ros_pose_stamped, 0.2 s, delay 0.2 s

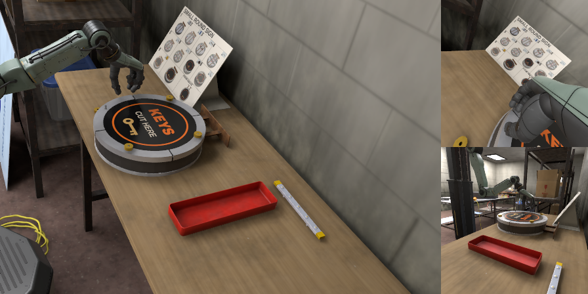R 617 -19 113, 0 1 -100, 99 10 0, 34, tips 19 30 148, 30 82 150, 8 82 149, -13 49 80. Base. Camera -54 -1223 908, 57 57 -59, 78 -61 16
pose: {position: {x: 0.6172, y: -0.0191, z: 0.1131}, orientation: {x: -0.670, y: -0.742, z: -0.002, w: 0.003}}
gripper: {position: 0.0337}
thumb: {thumb_x: 0.0190, thumb_y: 0.0296, thumb_z: 0.1485}
index: {index_x: 0.0304, index_y: 0.0824, index_z: 0.1502}
middle: {middle_x: 0.0077, middle_y: 0.0824, middle_z: 0.1495}
ring: {ring_x: -0.0133, ring_y: 0.0487, ring_z: 0.0796}
base: {forward: 0.0000, left: 0.0000, turn_left: 0.000}

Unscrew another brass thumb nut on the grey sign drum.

pose: {position: {x: 0.6608, y: -0.0471, z: 0.1193}, orientation: {x: -0.839, y: -0.544, z: 0.002, w: -0.001}}
gripper: {position: 0.0340}
thumb: {thumb_x: 0.0192, thumb_y: 0.0294, thumb_z: 0.1485}
index: {index_x: 0.0304, index_y: 0.0831, index_z: 0.1502}
middle: {middle_x: 0.0077, middle_y: 0.0829, middle_z: 0.1495}
ring: {ring_x: -0.0133, ring_y: 0.0487, ring_z: 0.0794}
